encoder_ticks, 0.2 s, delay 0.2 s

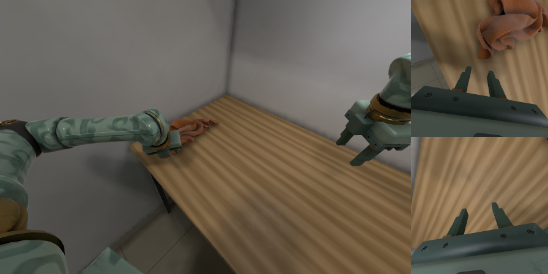R joints 120 34 -101 89 -117 107 -93, 584 -190 974, 11 -6 -99, -92 -39 -8, 55. L joints 66 68 -64 133 86 -109 134, 465 313 845, 38 15 -91, 59 -80 11, 37. Torso joints 226. Base. Head 26 43. Camera 191 36 1264, 66 32 -68, 43 -90 0
3415,2435,901,3059,716,3261,991,55,2802,2821,1324,3561,3023,806,3573,37,226,0,0,2048,2340,2538

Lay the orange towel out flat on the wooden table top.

3415,2435,901,3059,716,3261,991,55,2774,2841,1350,3489,3033,917,3555,37,226,0,0,2048,2340,2538
